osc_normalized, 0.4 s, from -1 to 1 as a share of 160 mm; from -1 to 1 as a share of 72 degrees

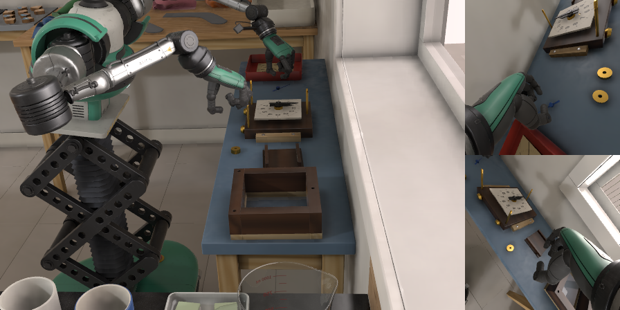R 423 -235 993, 0 0 -100, 91 42 0, 20, tips 16 23 106, 17 71 108, 6 44 74, -10 40 66, -21 39 60. L 534 264 889, 0 0 -100, -72 69 0, 13, tips 17 -27 106, 18 -66 108, 6 -44 74, -10 -40 66, -21 -39 60. Base. Camera 562 -1502 1552, -10 88 -47, 99 8 -7

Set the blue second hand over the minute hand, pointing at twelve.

[0.000, 0.000, 0.000, 0.000, 0.000, 0.000, 0.59, 0.000, 0.000, 0.000, 0.000, 0.000, 0.000, 0.000, 0.000, 0.000, 0.000, 0.000, 0.000, 0.000, 0.000, 0.000, -0.003, 0.021, -0.010, -0.001, 0.000, -0.004, 0.73, 0.000, 0.000, 0.000, 0.000, 0.000, 0.000, 0.000, 0.000, 0.000, 0.000, 0.000, 0.000, 0.000, 0.000, 0.000, 0.000, 0.000, 0.000]
